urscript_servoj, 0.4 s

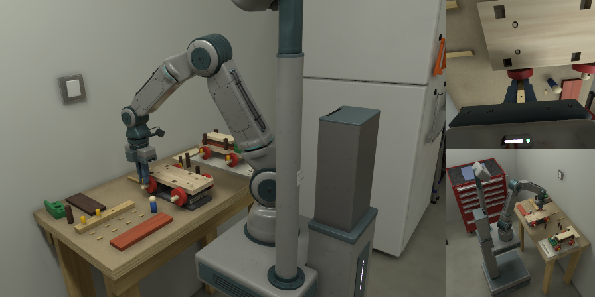R joints -27 19 -15 110 7 51 -81, 500 116 81, 0 0 -100, -100 0 0, 12. Torso joints 457. Base. Camera -415 744 575, 62 -71 -35, -76 -64 -5
servoj([-0.4738, 0.3388, -0.2617, 1.9202, 0.1142, 0.8956, -1.4153])
rq_move(226)
set_torso([0.457])
set_base([0.000, 0.000, 0.0000])

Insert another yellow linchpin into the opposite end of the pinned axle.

servoj([-0.4716, 0.3475, -0.2585, 1.9267, 0.1171, 0.8803, -1.4174])
rq_move(254)
